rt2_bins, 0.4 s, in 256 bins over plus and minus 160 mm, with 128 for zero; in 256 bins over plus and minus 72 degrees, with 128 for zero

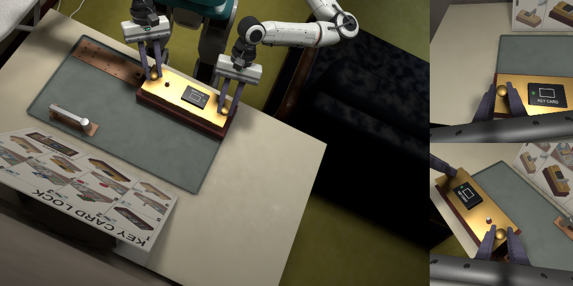R 451 -27 115, 48 28 -83, 50 -87 0, 26. L 504 217 110, 55 0 -83, 0 -100 0, 26. Base. Camera 944 121 1044, -33 9 -94, -21 96 16

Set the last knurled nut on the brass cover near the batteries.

0 128 128 128 128 128 128 173 128 128 128 128 128 128 173 128 128 128
